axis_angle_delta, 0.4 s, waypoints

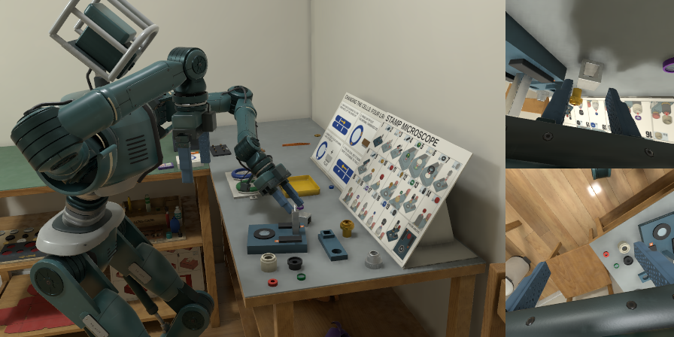R 343 -241 289, 0 -1 -100, 0 100 -1, 110. L 496 110 50, 66 -26 -71, 36 93 0, 44. Base. Camera 659 -1148 616, -20 92 -33, 98 19 -5

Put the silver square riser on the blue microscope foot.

right position: 0.0 0.0 0.0
left position: 2.5 -1.2 -3.2; rotation: 0.02 0.03 -1.00 0.9
base: 0.0 0.0 0.0
